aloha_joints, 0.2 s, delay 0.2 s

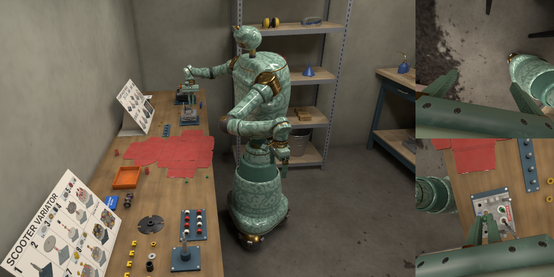R joints 46 63 -36 125 121 -114 10, 392 -265 138, 6 26 -96, 98 -20 1, 11. L joints 69 14 95 120 64 132 0, 154 573 83, 0 0 -100, 0 -100 0, 110. Torso joints 348. Base. Camera 711 1599 832, -20 -87 -46, -97 24 -4
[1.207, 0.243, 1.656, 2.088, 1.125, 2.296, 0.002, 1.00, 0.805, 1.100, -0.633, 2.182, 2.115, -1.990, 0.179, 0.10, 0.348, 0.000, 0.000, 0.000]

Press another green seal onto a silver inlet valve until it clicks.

[1.207, 0.243, 1.657, 2.088, 1.125, 2.296, 0.002, 1.00, 0.757, 1.090, -0.630, 2.177, 2.056, -1.957, 0.149, 0.00, 0.348, 0.000, 0.000, 0.000]
